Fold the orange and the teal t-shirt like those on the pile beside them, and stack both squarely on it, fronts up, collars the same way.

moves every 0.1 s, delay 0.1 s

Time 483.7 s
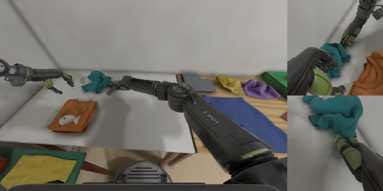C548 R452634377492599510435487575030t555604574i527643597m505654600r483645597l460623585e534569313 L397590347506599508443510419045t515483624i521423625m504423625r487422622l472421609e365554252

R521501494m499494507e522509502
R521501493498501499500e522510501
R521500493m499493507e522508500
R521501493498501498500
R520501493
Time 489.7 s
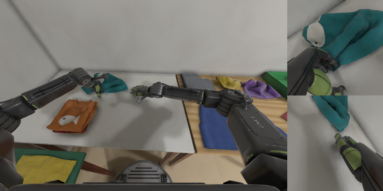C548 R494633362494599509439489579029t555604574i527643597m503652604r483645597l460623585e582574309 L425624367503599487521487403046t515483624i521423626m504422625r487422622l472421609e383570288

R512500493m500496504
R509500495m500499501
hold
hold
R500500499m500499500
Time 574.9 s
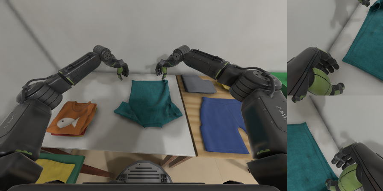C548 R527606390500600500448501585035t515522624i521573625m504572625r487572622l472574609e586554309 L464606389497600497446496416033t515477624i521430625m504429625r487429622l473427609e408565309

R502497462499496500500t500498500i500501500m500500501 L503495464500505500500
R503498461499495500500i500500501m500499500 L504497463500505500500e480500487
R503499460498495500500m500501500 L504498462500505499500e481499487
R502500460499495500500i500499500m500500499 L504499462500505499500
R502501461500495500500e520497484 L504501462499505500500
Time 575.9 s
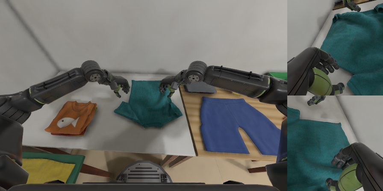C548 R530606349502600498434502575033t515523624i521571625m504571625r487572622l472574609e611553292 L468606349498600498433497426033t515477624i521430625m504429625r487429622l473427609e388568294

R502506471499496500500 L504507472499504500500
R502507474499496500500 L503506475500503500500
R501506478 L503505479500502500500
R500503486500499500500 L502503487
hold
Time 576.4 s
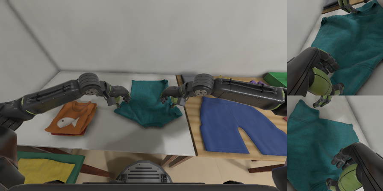C548 R531610334502600498429502571033t515523624i521571625m504571625r487572622l472574609e616556285 L470610335498600498428497431033t515477624i521430625m504429625r487429622l473427609e384570289

hold
hold
R500503499 L500503500
R500507499e499500501 L501508500e500500500
R500511499 L501512501
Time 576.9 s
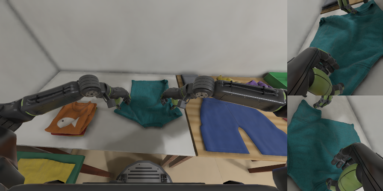C548 R531611333502600498429503570033t515523624i521571625m504571625r487572622l472574609e617556285 L470611334498600498428497431033t515477624i521430625m504429625r487429622l473427609e384571289

R499513500501500501500 L501513502501501499500
R500516499 L502515501
R500515499 L501516501501500499500
R500515499501500500500 L501516501
R499514499 L501514501
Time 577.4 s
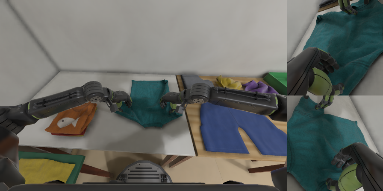C548 R531620333501600499429502570033t515523624i521571625m504571625r487572622l472574609e616559285 L471620335499600499427499431033t515477624i521430625m504429625r487429622l473427609e384574288

R499512499501500501500 L502511501501500499500
R500509499 L501509501
R500504499 L500505499
Rr500496500l500496500 L500501499
R500502499t500504500i500498500r500495500l500494500
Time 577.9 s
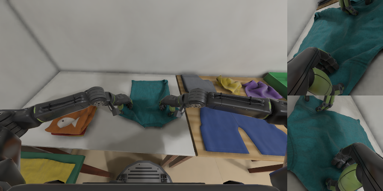C548 R530625333500600500429500570033t515523624i521570625m504571625r487572622l472574609e616562285 L472625336500600500427500431032t515477624i521430625m504430625r487429622l473427609e385577287

Rt500507499i500496499m500499500r500495500 Li499499500
hold
R500502497r500498500l500498500 L499500498
R498502495t500501500i500499500 L497500495t501500501i500499501
R496501492t500498501i500500501 L494500491m501499501
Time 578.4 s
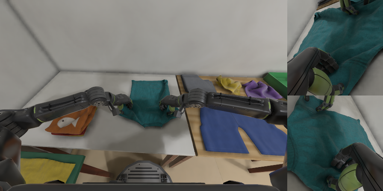C548 R530625333500600500429500570025t515529623i521567624m504570624r487566622l472568609e616562285 L472625336500600500427500431033t515477624i521429625m504429625r487429622l473427609e385577287

R494501488i500501501r500499500 L492500489
R493501486m500500501l501499500 L491501487
R493502485m500499501r500498500l501498500 L490501486t500502500
R492502485t501498500 L489501485m500500499
R492502484l500499500 L489501485i501501499
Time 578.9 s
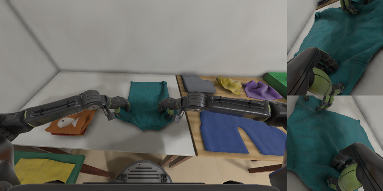C548 R527625328500600500429499570026t514528624i521567625m504569625r487565622l473566609e616564285 L468625331500600500427500431033t515476625i521428626m505428626r487429622l473427609e381576282

R492502484r500499500 L489501485m499500499
R492502484t501499501 L489501485t500502500
R492502485e497501504 L490501486i500501500
R493502486 L491501487m500501500
R494502487l500499500 L492501488
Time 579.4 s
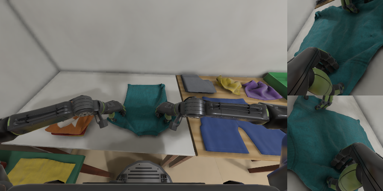C548 R523625321500600501429499571026t514527624i521568625m504568625r487563622l473565609e615565286 L462625324500600500427500431033t515477624i522429625m504428625r487429622l473427609e375573275

R495502489i500499500 L492501490
R497502492r500499500 L494501492i499500500
Rm500499500
hold
R500502498 Lm500500501
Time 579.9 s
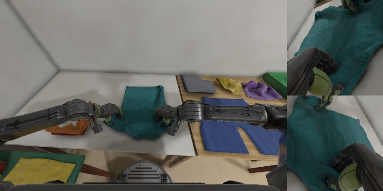C548 R521625317500600500429499570026t514527624i521567625m504568625r487562622l473564609e614566287 L459625319500600500427500431033t515477624i521429625m504429625r487429622l473427609e373571271

hold
R501501499t501499500
R504497500
R507496501 Lt501502500
R508497502
R510498503
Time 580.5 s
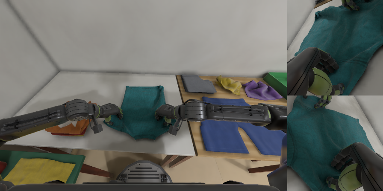C548 R523624317500600500429500570026t515526624i521567625m504567625r487562622l473564609e615565286 L459625319500600500427500431033t515478624i521429625m504429625r487429622l473427609e373571271

R512498504 Li501500500
R514499505 Lt500501500
R515499506t500496500i500504500m500504500r500509500l500509500
R517499506
R517499506m500503500r500508500
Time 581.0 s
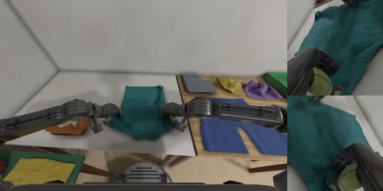C548 R530624320500600500429500570029t515525624i521568625m504569625r487566622l472568609e619563280 L459625319500600500427500431034t515478624i521429625m504429625r487429622l473427609e373571271

R517500506
R518499506
R518499505 Lt500500501m500499500
R518499505 Li499500501
R517499505
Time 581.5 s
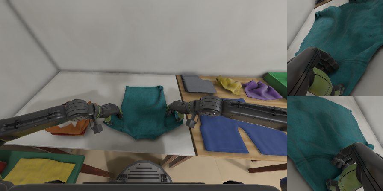C548 R540624323500600500429500570033t515523624i521571625m504571625r487571622l472573609e623560273 L459625319500600500427500431034t515478624i521429625m504429625r487429622l473427609e373571271

R517499505
R517498506 Lm501500500
R517496505
R515493505 Li500499500
R510491505 Li500499499
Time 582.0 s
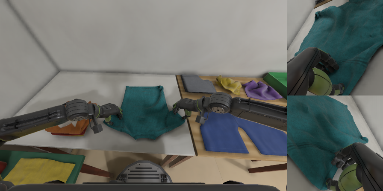C548 R549623326500600500429500570033t515523624i521571625m504571625r487571622l472573609e626558266 L459625319500600500427500431033t515478625i521430626m505429625r487429622l473427609e372571271

R506489505 Lm499500500
R503488505 Lt500500499
R501487504
R500487504
R500487504
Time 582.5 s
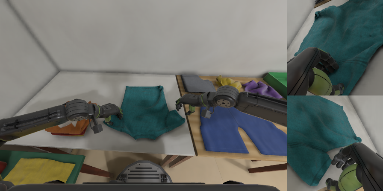C548 R552617329500600500429500570033t515523624i521571625m504571625r487571622l472573609e627556265 L459625319500600500427500431034t515478624i521429625m504429625r487429622l473427609e372571271

R500487504 Li500499500r500502500l500502500
R500489503e500493502 Lt501496500i500501500m500501500r500505500l500505500
Lt501492499i500504500m500502500
Lt501492499
Lm500502500r500502500l500502500
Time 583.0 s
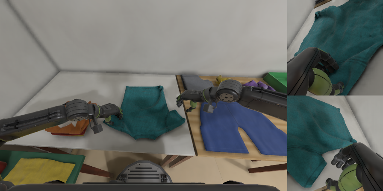C548 R552612331500600500429500570033t515523624i521571625m504571625r487571622l472573609e627554266 L459625319500600500427500431028t515473624i521431625m504430625r487433622l473431609e373571271

Lt500499500m500502500r500503500l500503500
hold
Lt499502501
R499499500 Lm500501500r500501500l500502500
Lt500502501r500501500
hold
R500499500 Lm500501500r500501500l500501500
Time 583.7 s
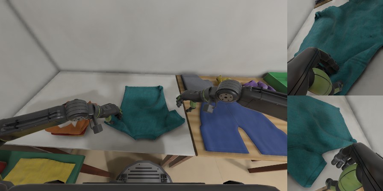C548 R552612331500600500429500570033t515523624i521571625m504571625r487571622l472573609e627554266 L459625319500600500427500431024t515471624i521432625m504433625r487437622l472436609e372571271

Lr500501500
R499499500 L499499499
R495498504 L499493500t500504500i500498500m500498500r500498500l500497501
R491496508 L499486501t500508500i500494500m500494500r500491500l500491501
R489495510 L499483503500501500500t500510500i500492500m500491500r500487500l500488500
R488495511 L500484505500502500500t500508500i500493500m500492500r500488500l501489500
R486495513 L501485509500504500500l500492499
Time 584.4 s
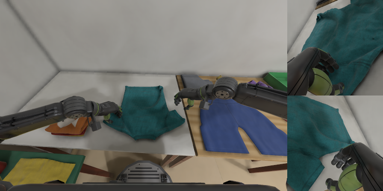C548 R549611334500600500429500570033t515523624i521571625m504571625r487571622l472573609e625554270 L459621320500600500427500432035t515478624i521428625m504428625r487430622l472428610e372569271

R485495514 L502487512500506500500
R485495515 L503488518500508500500
R485496515 L504488523500508500500
R484497516 L504489528501508500500e511497520
R483497517 L505491530501509500500
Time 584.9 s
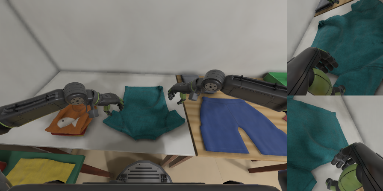C548 R541609342500600499429500570033t515523624i521571625m504571625r487571622l472573609e620554281 L460614329500600499420500441044t515483624i521424625m504423625r487423622l472420609e375568277

R483497517 L506492532500509500500
R483498517 L506494532500509500500
R483499518 L505496532501509500500
R483499518 L504498531501509500500
R483499519 L505499531501509500500
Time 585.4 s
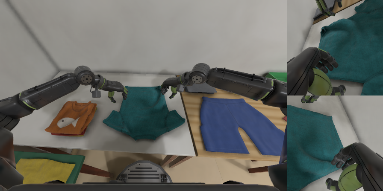C548 R532608352500600499429500570033t515523624i521571625m504571625r487571622l472573609e611554292 L463611346500600500410500456044t515483624i521424625m504423625r487423622l472420609e384568289

R482500520 L505501532500509500500
R482502520e479501518 L505502532500508500500
R481504521e477501518 L504502532501508500500
R482505520e478501516 L504502530501509500500
R484506519 L504503527501508500500
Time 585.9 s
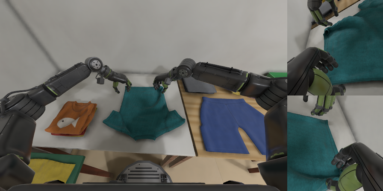C548 R522610364500600499429501570033t515523624i521571625m504571625r487571622l472573609e600555302 L466612364500600499404500471044t515483624i521424625m504423625r487423622l472420609e397570301

R487507517 L503504524501508500500
R491509514 L503504521501507501500
R496510511 L503507518501506501500
R499511508 L502511515500504500500
R501513505 L501516511500502500500
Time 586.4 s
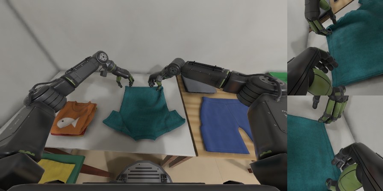C548 R515615373500600499429501570034t515523624i521571625m504571625r487571622l472573609e591557307 L468615378500600500401500486044t515483624i521424625m504423625r487423622l472420609e413569310

R502516504 L501519508501502500500
R503516504 L500519503
R503513503 L500516500
R502507501 L500509499
hold
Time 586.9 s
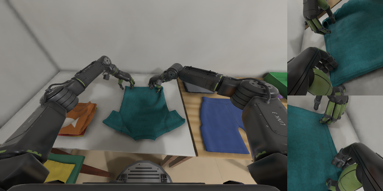C548 R516623376500600500429500570034t515523624i521571625m504571625r487571622l472573609e588562307 L468625382500600500401500489044t515483624i521424625m504423625r487423622l472420609e421572312

hold
Lm500500501
hold
R502499500 Li500499501
R506499503 Lm500499501
R510499505
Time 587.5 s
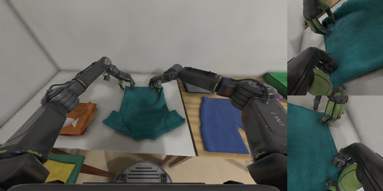C548 R517624376500600500429500570034t515523624i521571625m504571625r487571622l472573609e589563308 L468625382501600500401501489044t515483624i521424625m504424625r487423622l472420609e421573312

R512499506 Li501498500
R513500506
R514500507 Lm500498500
R515499508
R516498508
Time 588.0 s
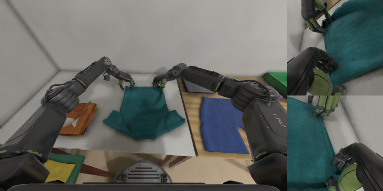C548 R524624381500600500429500570034t515523624i521571625m504571625r487571622l472573609e590564307 L468625382501600500401501489044t515483624i521423625m504424625r487423622l472420609e421573312

R516499508
R517500509 Li500499500
R517499510e499499500
R517499509
R517498509
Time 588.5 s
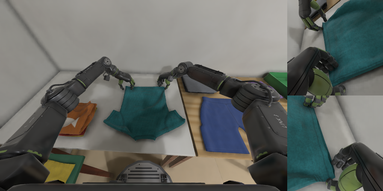C548 R533624386500600500429500570034t515523624i521571625m504571625r487571622l472573609e590564306 L468625382501600500401501489045t515483624i521423625m504423625r487423622l472420609e421573312

R518499509 Li499499500
R518498509
R517496509
R514494508
R509492505
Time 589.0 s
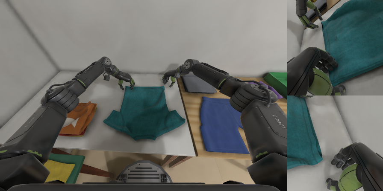C548 R543623392500600500429500570034t515523624i521571625m504571625r487571622l472573609e590565307 L468625382501600500401501489045t515483624i521423625m504423625r487423622l472420609e421573312

R505490503
R504486502
R502484500
R501484499 Li501500501m500499501
R500486500
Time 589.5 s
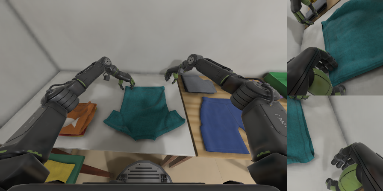C548 R546617393500600500429500570034t515523624i521571625m504571625r487571622l472573609e589563307 L468625382501600500401501489045t515483624i521423625m504423625r487423622l472420609e421573312

hold
R500498499
hold
hold
Li500500499
hold
R500499498
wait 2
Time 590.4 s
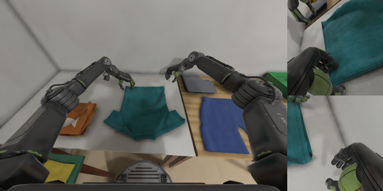C548 R546615393500600500429500570034t515523624i521571625m504571625r487571622l472573609e590562307 L468625382501600500401501489045t515483624i521423625m504423626r487423622l472420609e421573312

hold
R495495492500499500500t500494500i500506500m500506500r500506500l500507500
R491491484500498500500
R489488481500498500500e512492494
R487488480500498500500i500502500r500502500e511491494 Li499500500
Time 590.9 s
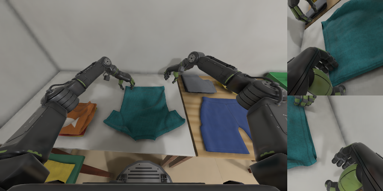C548 R543613389500600500428500569043t515518624i521576625m504576625r487576622l472579609e593561306 L468625382501600500401501489045t515483624i521423625m504423625r487423622l472420609e421573312

R486488479500497500500e510493494
R485489479500497500500e509494494
R484489478500497500500e507494496 Li500500501m501499500
R483490477500497500500e507496495
R482492476500497500500e505495497
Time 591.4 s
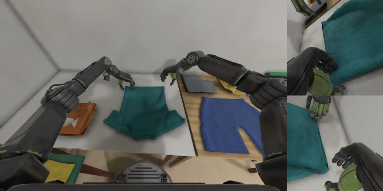C548 R536607378500600500424500565045t515517624i521577625m504577625r487577622l472580609e599556302 L468625382501600500401501489045t515483624i520423625m504423625r487423622l472420609e421573312

R480494475500497500500 Lm500499500e502496502
R479496474499497500500
R479497474500496500500
R477499472500496500500
R476498471500496501500 Li501500499m499499500
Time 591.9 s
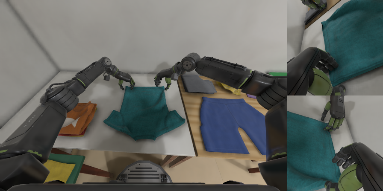C548 R525605364500600501420500560045t515517624i521577625m504577625r487577622l472580609e601554300 L468626382501600500401501489045t515483624i520424626m505423625r487423622l472420609e421572312

R474498470500496501500 Lm499500500
R473499469499496500500
R472498470499496500500
R472498471500496500500
R471499472500496500500 Lm500500501
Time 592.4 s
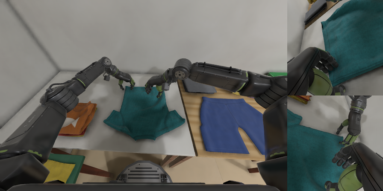C548 R510605348500600500416500554045t515517624i521577625m504577625r487577622l472580609e600554302 L468626382501600500401501489045t515483624i521424625m504423625r487423622l472420609e421572312

R470499473500496500500e486496510
R470499476500496500500 Li500499501
R469499479500495500500
R468499482500495500500
R468500483500496500500
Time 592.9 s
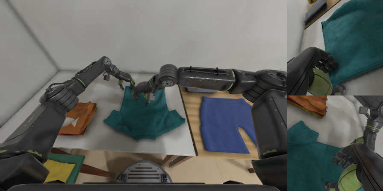C548 R493604335500600500412500547045t515517624i521577625m504577625r487577622l472580609e591552307 L468625382501600500401501489045t515483624i521423626m504423625r487423622l472420609e421572312

R467501484500496500500
R466503486500496500500
R466504488500497500500
R466505488500497501500e468501509
R468507490500496501500e470503507 Lm500501500
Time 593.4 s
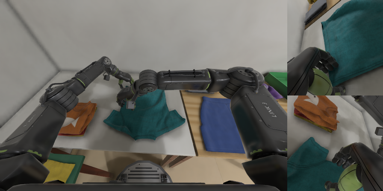C548 R475606327500600500409500541045t515517624i521577625m504577625r487577622l472580609e575554314 L469625382501600500401501489045t515483624i521423626m504423626r487423622l472420609e421572312

R469507493500496500500
R471508496500497500500 Li499500500
R473508498500497501500
R473510500
R474512502501498500500 Li500500499
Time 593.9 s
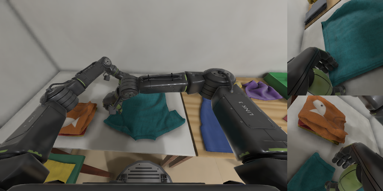C548 R458611325500600499406500535045t515517624i521577625m504577625r487577622l472580609e559557317 L469625382501600500401501489045t515483624i521423626m504423625r487423622l472420609e421572312

R481514502501498500500
R489515501
R496517500
R499517499
R501511499e500505499
